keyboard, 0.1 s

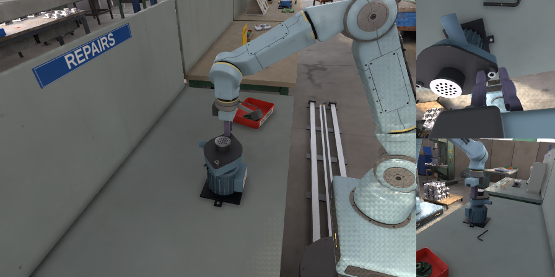R 34 462 639, -1 100 -1, 31 1 95, 20. Camera 648, -3 61 79, 100 6 0

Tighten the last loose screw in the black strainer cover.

> d2 q12
